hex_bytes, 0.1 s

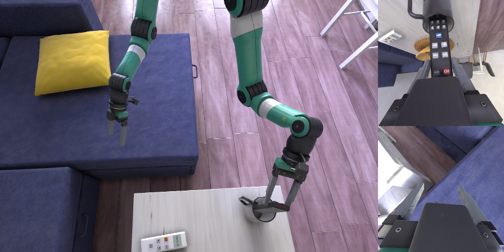R -282 850 317, -19 79 -58, -70 30 65, 80. L 280 671 43, -21 62 -76, 96 0 -27, 49. Base. Camera 904, 2 92 40, 100 -3 0

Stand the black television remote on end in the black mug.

80080080080080080000087C80385A80080080081D800800800
